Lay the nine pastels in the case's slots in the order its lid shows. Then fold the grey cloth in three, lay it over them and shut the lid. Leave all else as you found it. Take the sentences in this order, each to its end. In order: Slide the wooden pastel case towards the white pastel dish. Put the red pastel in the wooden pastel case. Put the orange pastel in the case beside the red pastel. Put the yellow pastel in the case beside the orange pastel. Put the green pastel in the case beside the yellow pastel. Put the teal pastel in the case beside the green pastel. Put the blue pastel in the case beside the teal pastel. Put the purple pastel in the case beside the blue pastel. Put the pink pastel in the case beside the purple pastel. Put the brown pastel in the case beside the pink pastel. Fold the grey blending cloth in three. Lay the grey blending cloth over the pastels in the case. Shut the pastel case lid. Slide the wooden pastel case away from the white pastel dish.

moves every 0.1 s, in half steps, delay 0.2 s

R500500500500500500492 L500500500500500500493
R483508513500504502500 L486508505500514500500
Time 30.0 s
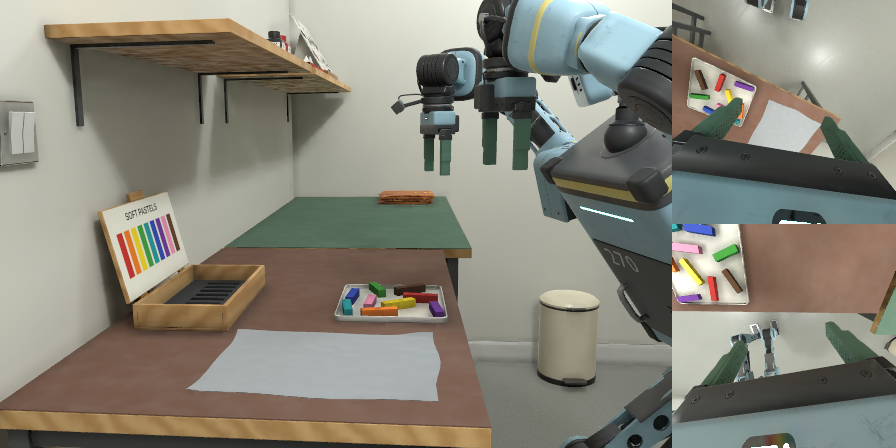C509 R555524597500600500486500599110e608480652 L565515495501600500515500401110e597487430

R456522536502508506488 L465518512500538500490
R431534555502512510500 L449528522500556500500
R421540562501514514489 L439532525500564500491
R417540564501514514500 L437534525500568500500e462530536
R417540566501514514490 L437534525500570500490e466528539
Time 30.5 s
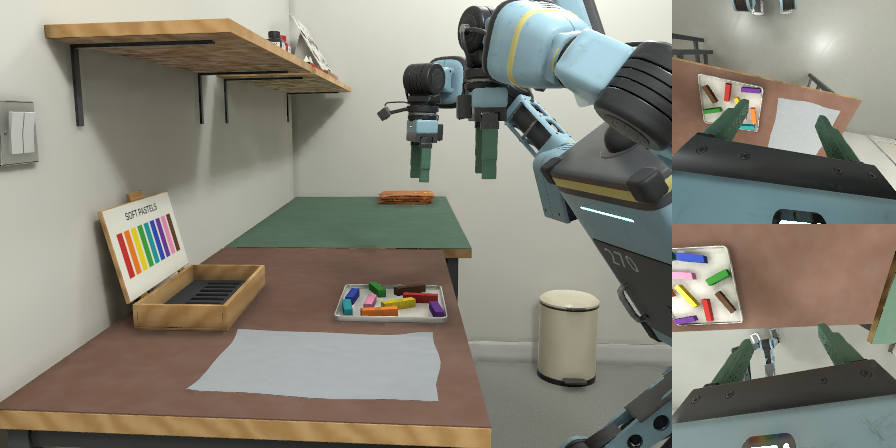C509 R541531607493600501494499600079e605484655 L555520499501600500477501403084e589493435

R415540566501514514500 L435534525500572502500e466530541
R415540568501516514489 L435534525500572502491e468530543
R415540568501516514500 L435534525500570502500e472528543
R415540566501514516489 L435536525500570502491e474526547
R417540566503514516500 L437534525500570502500e476524551
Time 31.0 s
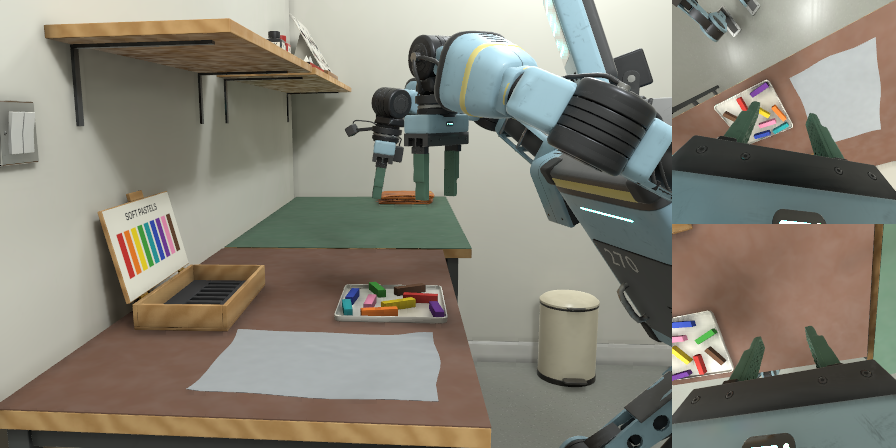C509 R516543627480598504510498599051e598490656 L535531506501600500418501443059e580501447

R417540568503516514489 L437536525500572502490e477522555
R415538568501516514500 L435534527500572502500
R415538568501514516492 L435534525500570502494
R419536562501514516500 L439532523500566500500
R427532555501512514500 L447528522500558502500
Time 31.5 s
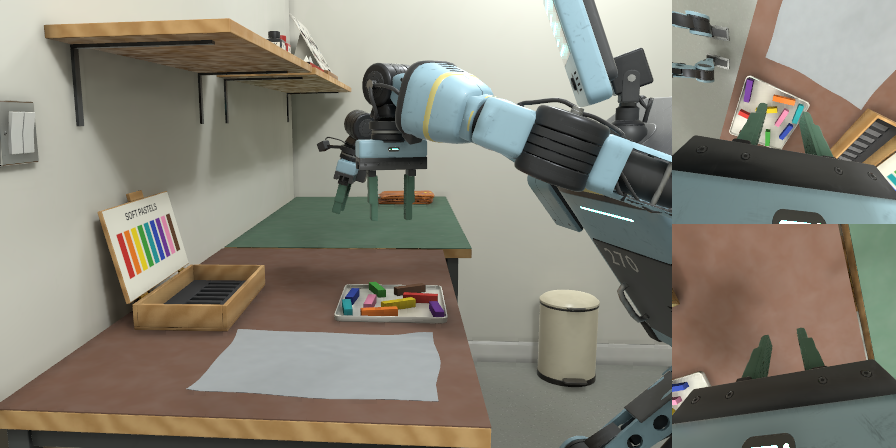C509 R495553644470595508523499597028e588497653 L519540512500600500400500501040e574507463

R450520538502508510500 L463520514500540502500
R479506515502504504500 L484506505500518502500
R496498500 L498498500
hold
hold
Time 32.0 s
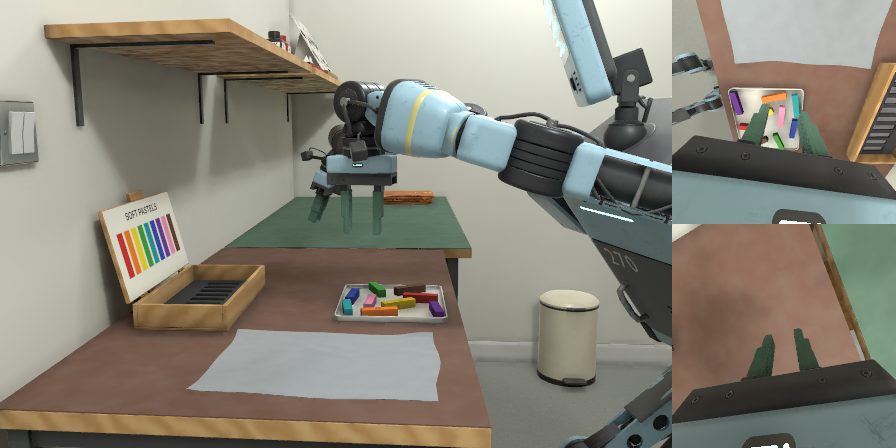C509 R484558652465593511530500595028e581501649 L511544515500600500405500531040e573510474

B501502502
B504507506
B508514512
B512521519
B516526524
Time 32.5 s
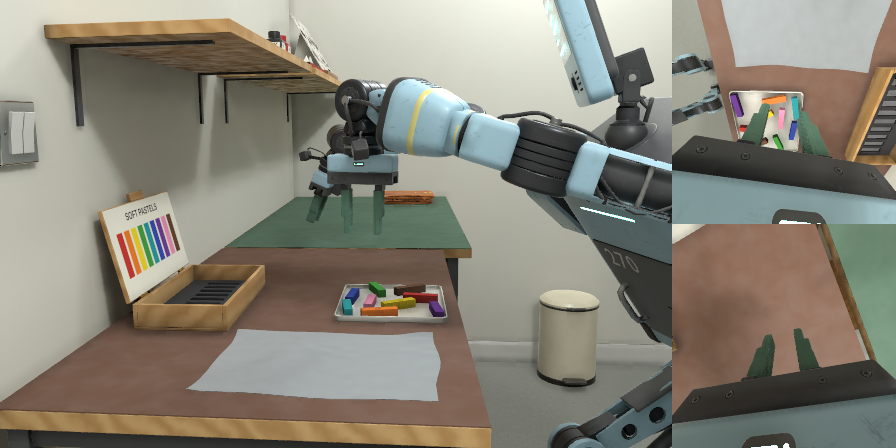C509 R481558646464593510528500596028e578501645 L511543509500600500404500529040e573510469

B518530527
B519533529
B519534530
B518533529
B517531528
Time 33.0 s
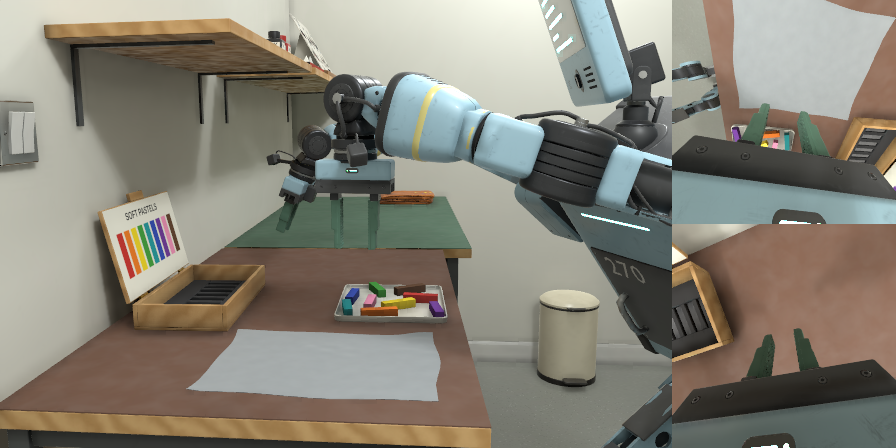C509 R462558603463593507517500599028e560501617 L507544470500600500402500517040e573510441

B516527524
B513522520
B509516515
B505510509
hold
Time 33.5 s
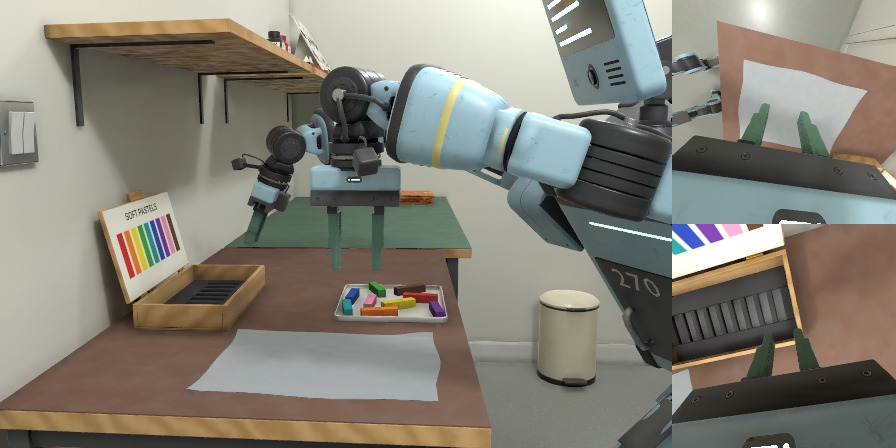C509 R453558574463593504509499600028e548501592 L507544445500600500401500510040e576510418

hold
hold
hold
hold
hold
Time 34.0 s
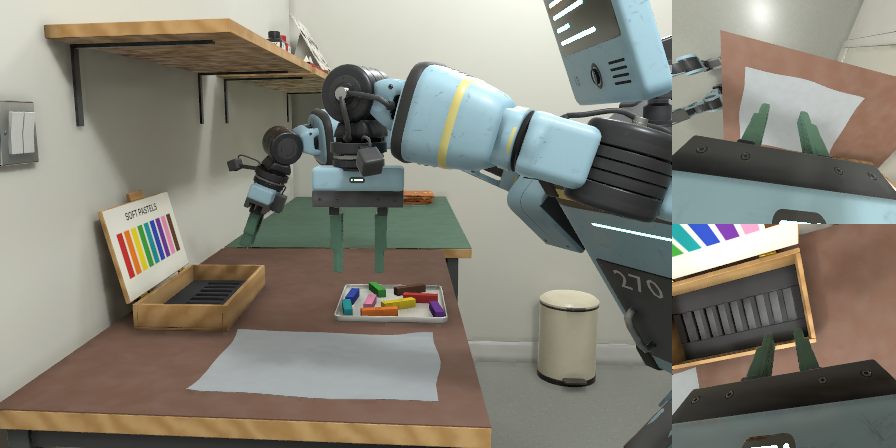C509 R452558573463593504509500600028e547501591 L508544444500600500400500510040e577510417

hold
R478518503500500506500
R454534506502500510500
R440544507501500512500
R438546507501500514500
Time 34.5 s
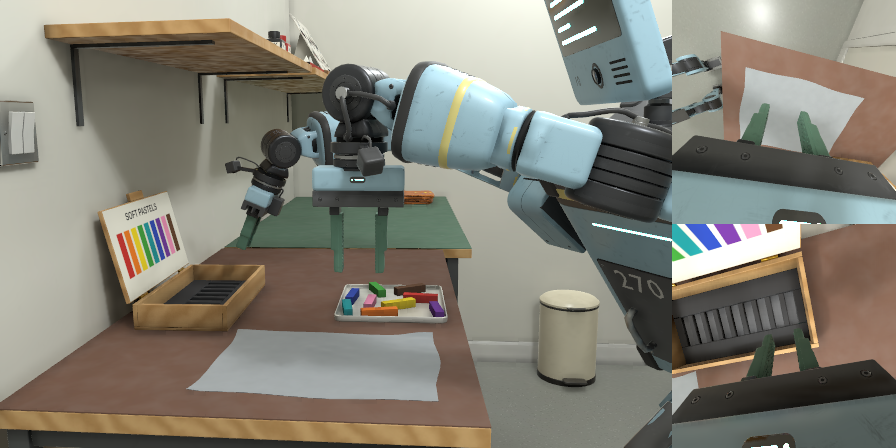C509 R446563573458591504509500600028e545504589 L508544444500600500400500510040e577510417

R450550508501500512500
R462550506502500510500
R475544513
R485536519500500504500
R495520526
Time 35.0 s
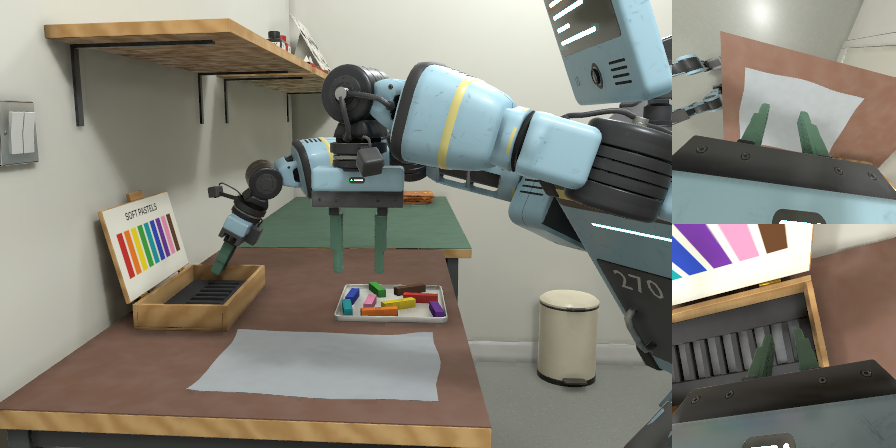C509 R435575575452587505509500600028e538514582 L508544444500600500400500510040e577510417

R501506530
R504500534
R506500544
R506500546
R504500542
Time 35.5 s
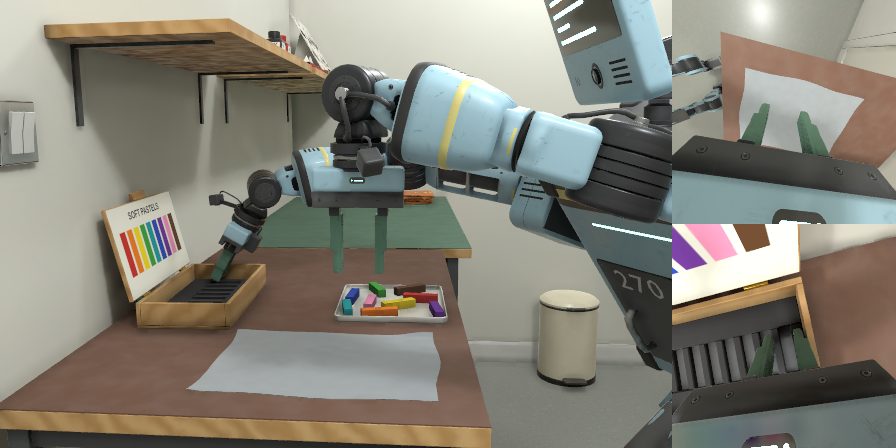C509 R435578584450587504509500600027e538517585 L508544444500600500400500510040e577510417

R503500528
hold
hold
hold
R509500484500500496505
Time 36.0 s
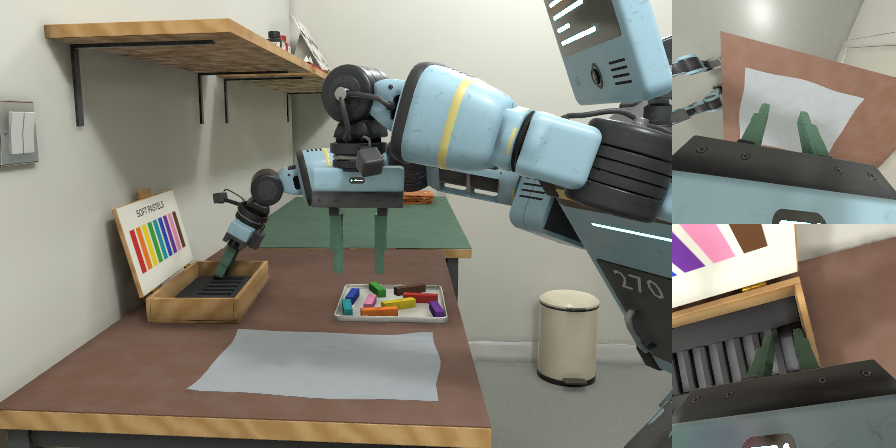C509 R435578588450587504509500600028e539518587 L508544444500600500400500510040e577510417

R516500461500500492516
R519496437499500486500
R524498423499500482514
R526500419499500480500
R528500421497500480511
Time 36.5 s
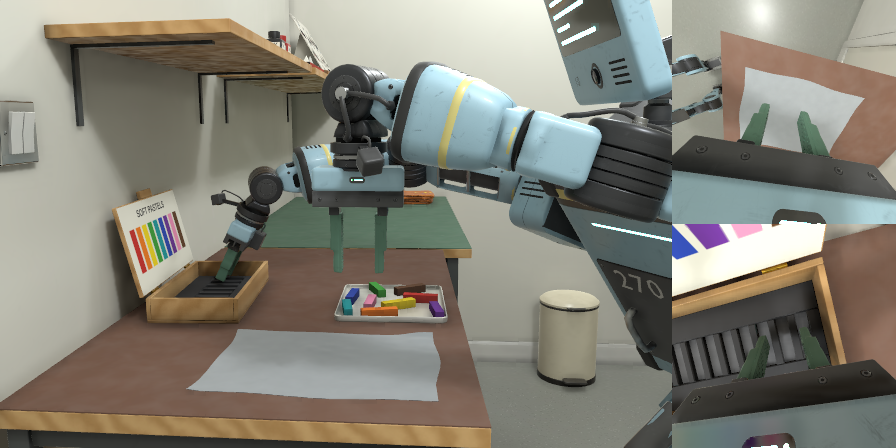C509 R440577576459591504509500600057e538515583 L508544444500600500400500510040e577510417

R531500425497500480500
R535502436499500482500
R536502458499500488500
R537502480498500494500
R538502494498500496500
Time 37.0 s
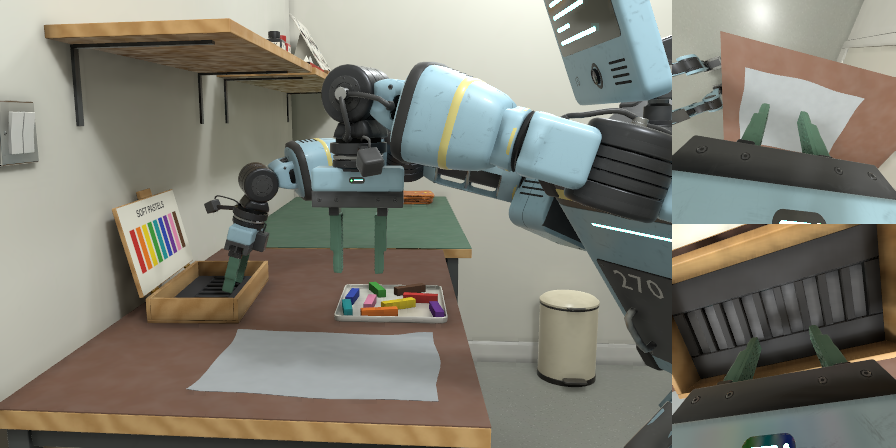C509 R449578558474597503509500600068e536511576 L508544444500600500400500510040e577510417

R542502496
R554502494500500498503
R568504493500502498503e534468542
R574504493498500498503
R574502493
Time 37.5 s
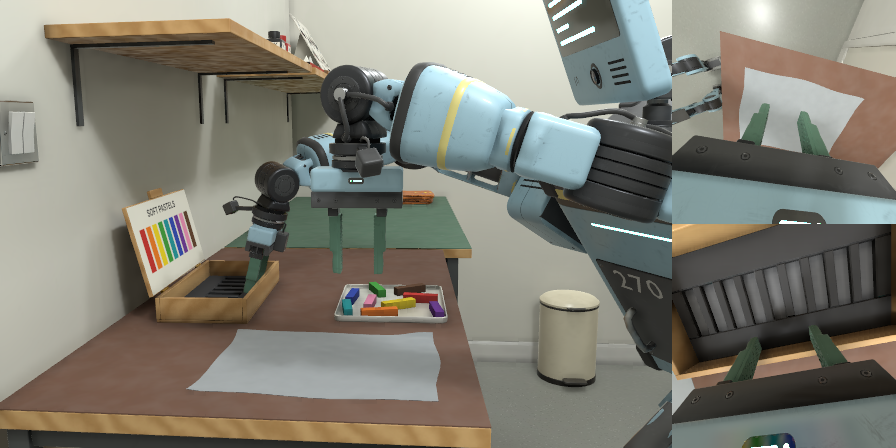C509 R463577556475597502509500600071e543504586 L508544444500600500400500510040e577510417

R576504491
R574502491
R566502493
R554504494
R534504498
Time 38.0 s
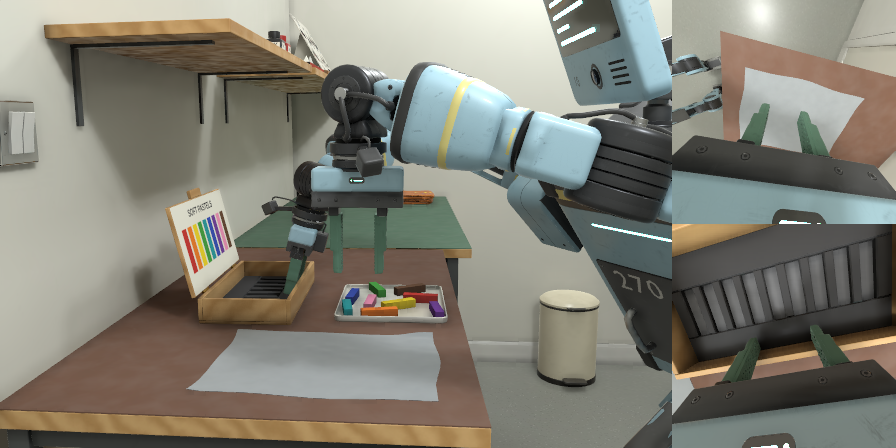C509 R480577555475597502509500600071e553500597 L508544444500600500400500510040e577510417

hold
R504504500
hold
hold
R496480502500500498497
R492456502500500498489
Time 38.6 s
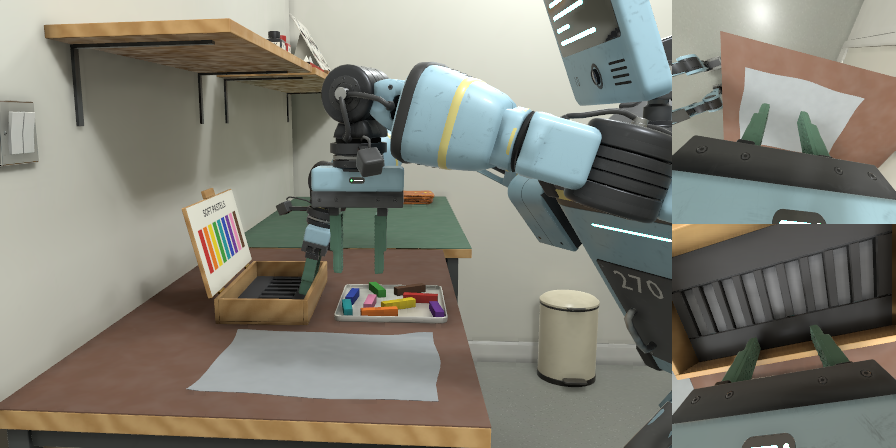C509 R484577554476597502509500600071e555499599 L508544444500600500400500510040e577510417

R500428500
R520418497500500498491
R562444491500504492500
R601480483499506488492
R619502481497506486500
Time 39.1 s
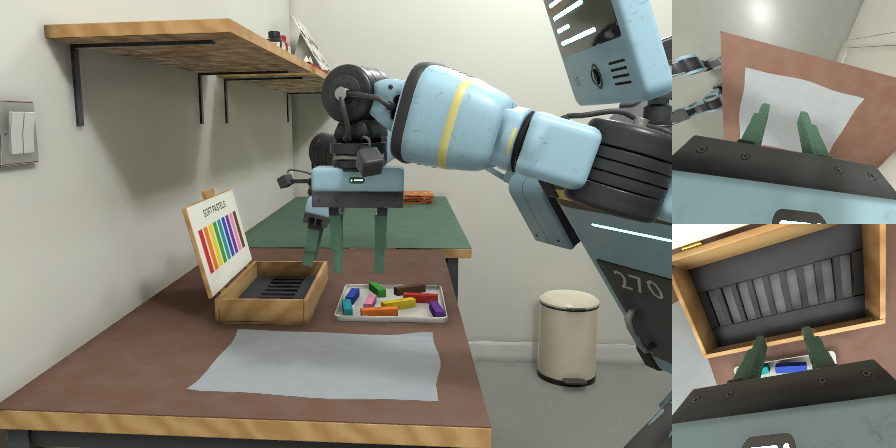C509 R493561553480598502511500599045e560494602 L508544444500600500400500510040e577510417

R623508482497504484492
R625512480499504482500
R625512480499506482492
R619518481497506484500
R607528483497506486500
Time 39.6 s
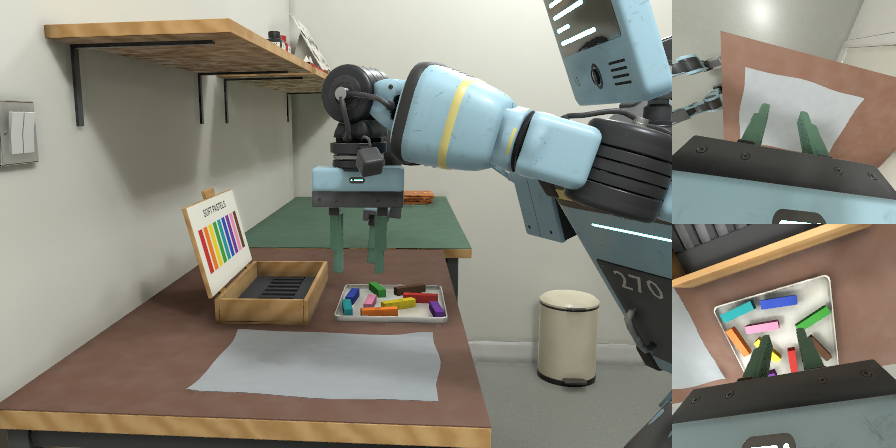C509 R524563549493600501515500599027e571497612 L508544444500600500400500510040e577510417

R573542489498504490500
R536548494
R514532497498500496500
hold
hold
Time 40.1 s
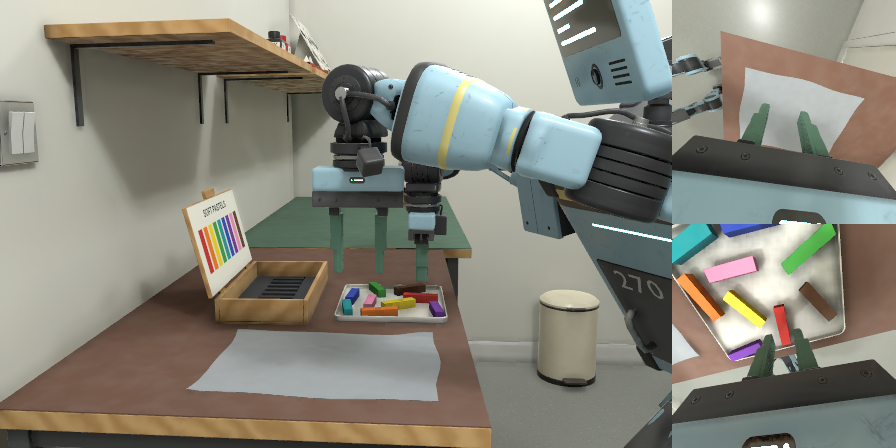C509 R540572547500600500518500598027e572502615 L508544444500600500400500510040e577510417

hold
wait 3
R494518500502504500500
R488534499502508500500
R492538500
R498532500
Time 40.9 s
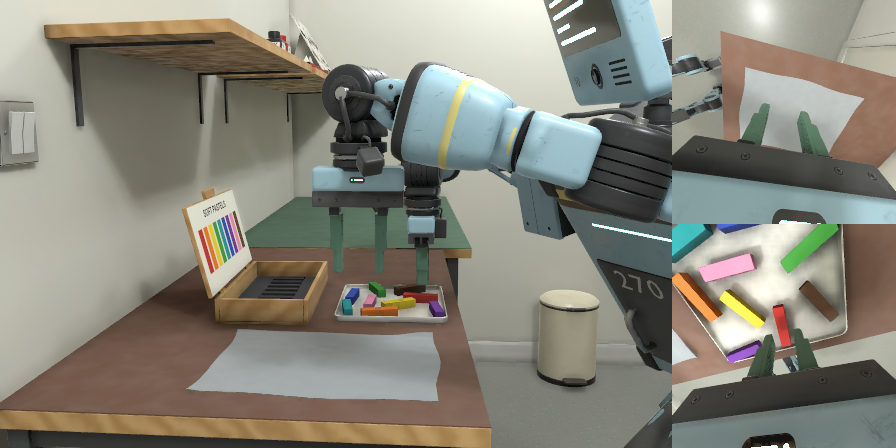C509 R540575546500600500520500598027e570502614 L508544444500600500400500510040e577510417

R500518500
R500506500
hold
R500500500500500500486
hold
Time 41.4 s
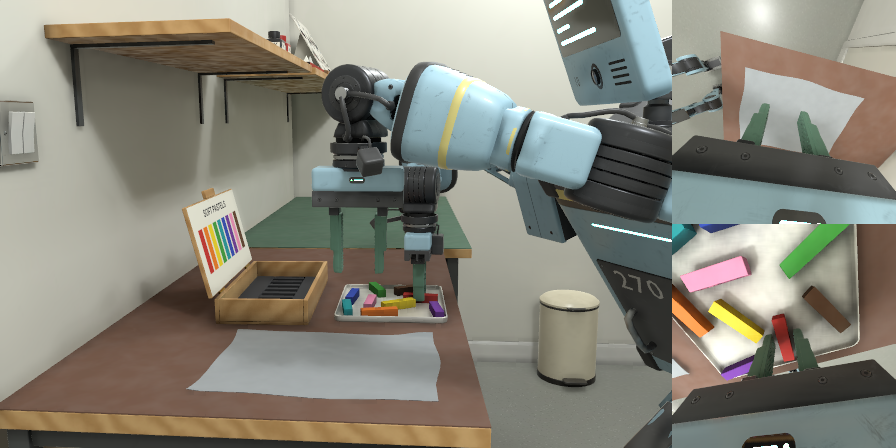C509 R539581546500600500521500598027e569502613 L508544444500600500400500510040e577510417

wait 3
R500500500500500500497
hold
hold
R500470500
R494442498
R470428493
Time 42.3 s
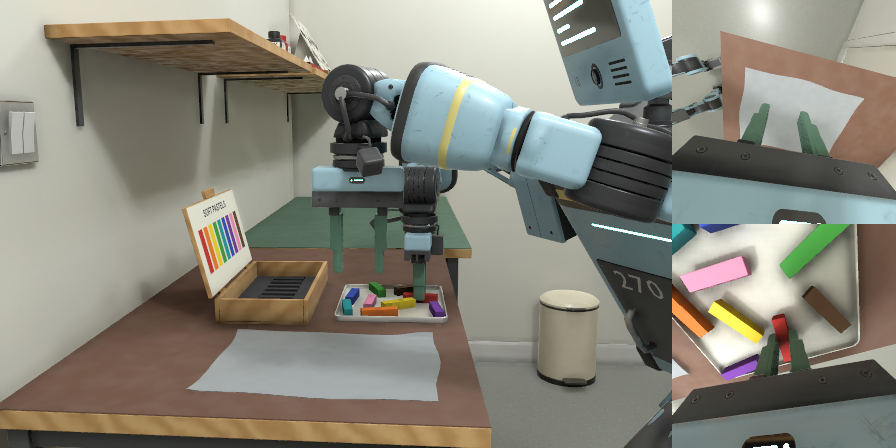C509 R539580546500600501521499598015e570502614 L508544444500600500400500510040e577510417

R441432485500498502500
R407458476500496500500
R383486471502494500500
R375500468502494500500
R373500466500494502500
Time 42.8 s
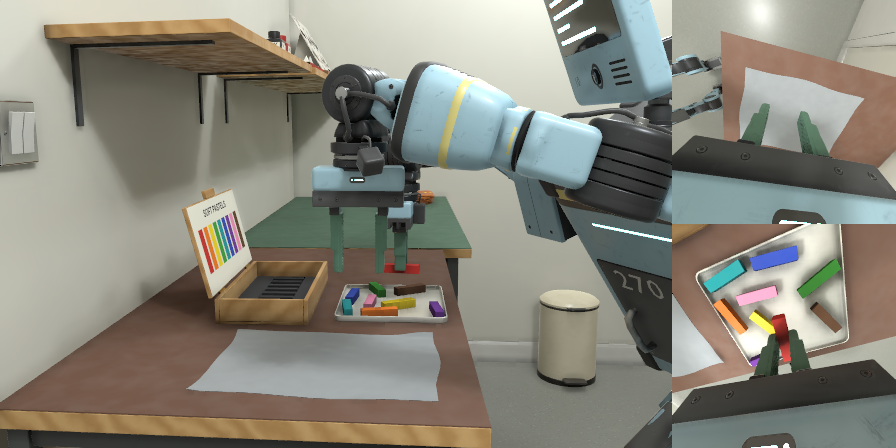C509 R523564542500600500519500598015e563491602 L508544444500600500400500510040e577510417

R371500468500494502500
R373500468500492502500e430526421
R379502468500494502500e433544429
R385502471500494502500e435558429
R395514473e441568429
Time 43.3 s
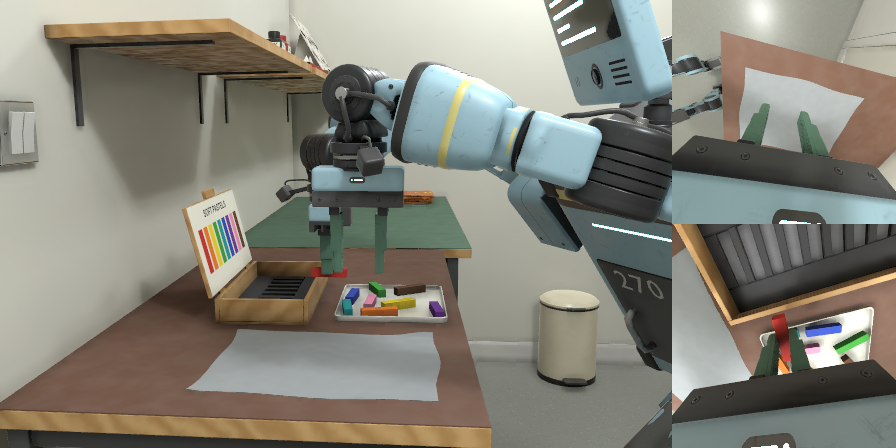C509 R489564532501600500512500599015e544495579 L508544444500600500400500510040e577510417

R407534478502496502500e451574430
R437548487e464560446
R472554497e485540481
R492538502
R500516502500500502500
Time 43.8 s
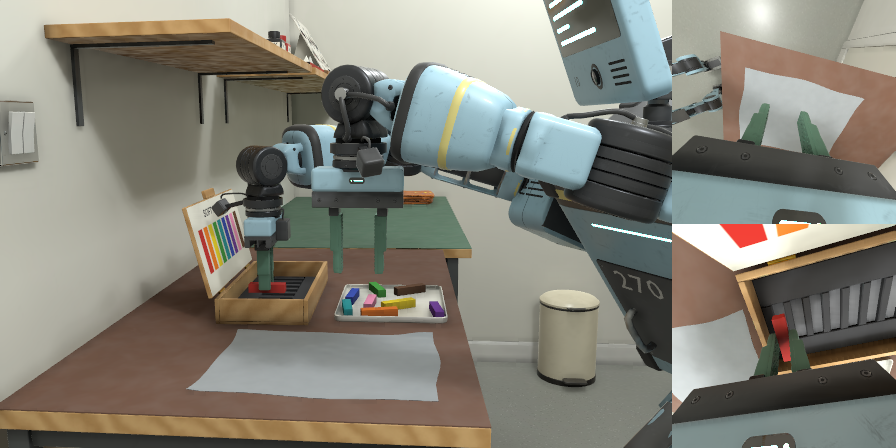C509 R466574525501600500509499600015e533511564 L508544444500600500400500510040e577510417

hold
hold
hold
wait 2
R502508500
R504516498500498500500
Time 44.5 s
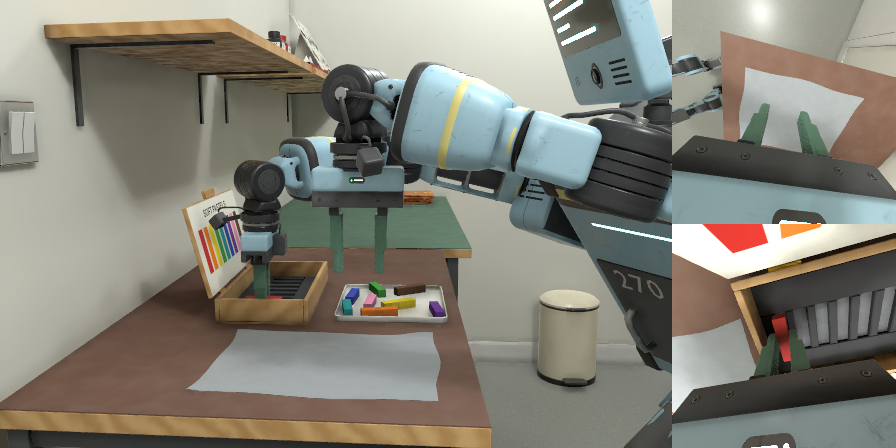C509 R466576526500600500509500600015e533512564 L508544444500600500400500510040e577510417

R504518498
R502514498
R500512500
R500512500
R500508500
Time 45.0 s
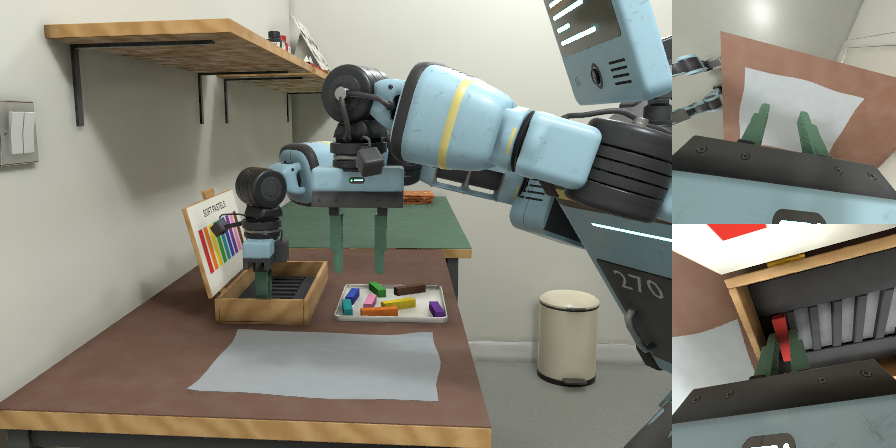C509 R467580525500600500508500600015e533514565 L508544444500600500400500510040e577510417

hold
hold
R500502500500500498505
hold
R500502500500500500500
hold
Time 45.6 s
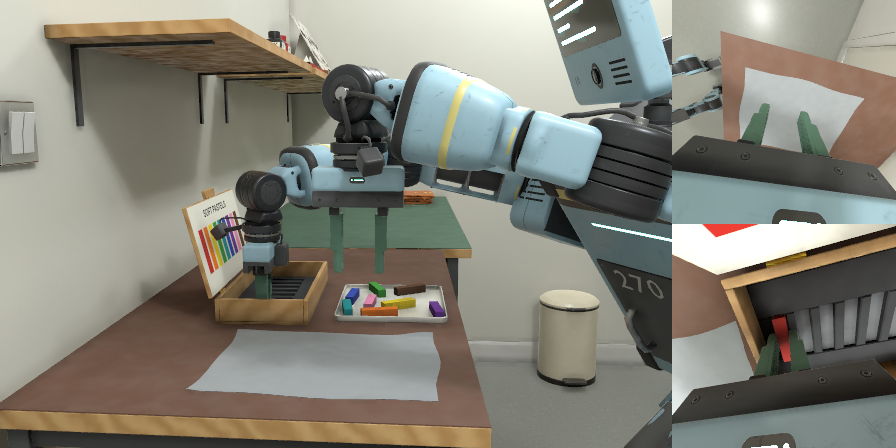C509 R467580525500600500508500600020e532514565 L508544444500600500400500510040e577510417

hold
hold
R500480500
R500452500
R500422498
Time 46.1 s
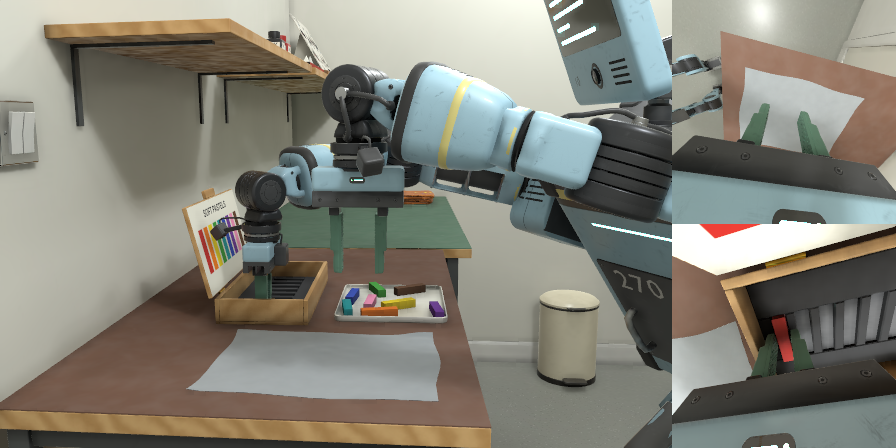C509 R467577526500600500508500600020e533513565 L508544444500600500400500510040e577510417

R508410498500500500503
R540428498500496500500
R576460497500492500500
R600490499500490500500
R610508495500488498500
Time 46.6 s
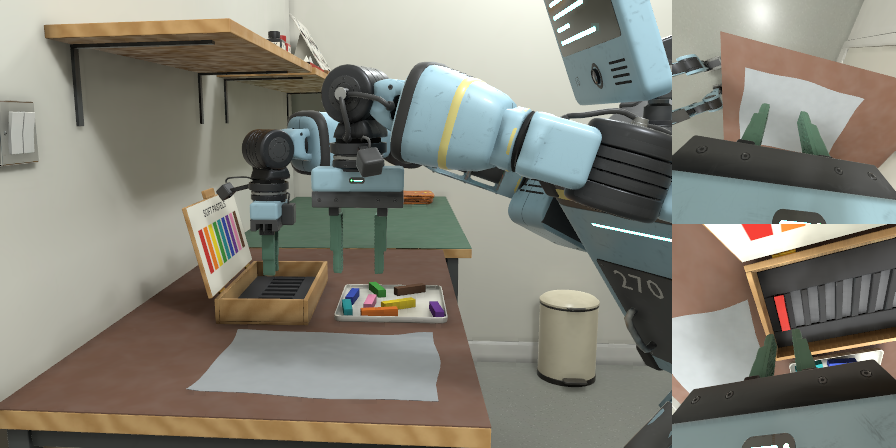C509 R475561525500600500505500600023e538503571 L508544444500600500400500510040e577510417

R616516495500486498500
R618518493498486498503
R618524495498488498500e530506555
R608530495500488498500e522512545
R576540497500492498500
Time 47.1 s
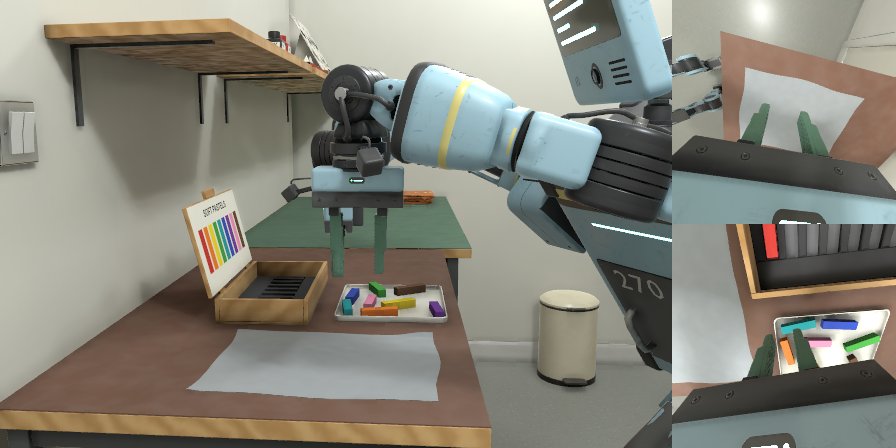C509 R506564524499600500493500600026e547500590 L508544444500600500400500510040e577510417

R540548498498496498500
R516534499
R504512500
R500502500
hold
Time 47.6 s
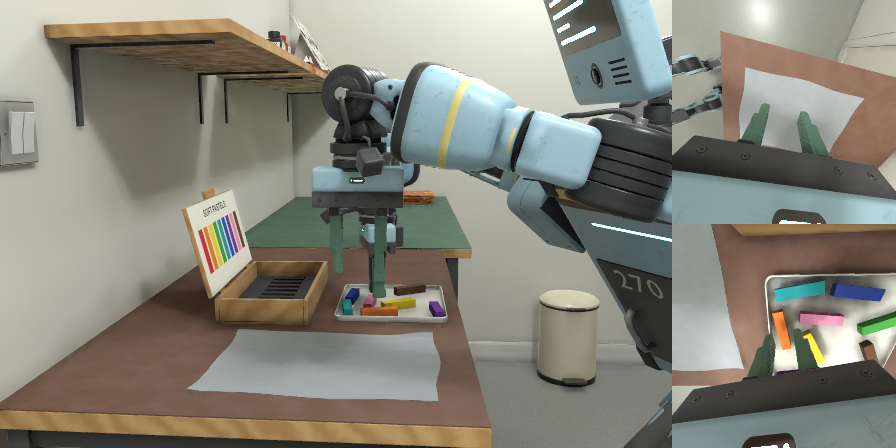C509 R517572524500600500489500599026e548503594 L508544444500600500400500510040e577510417

hold
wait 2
R502516496
R504532494502500500500
R502536496
R500530498
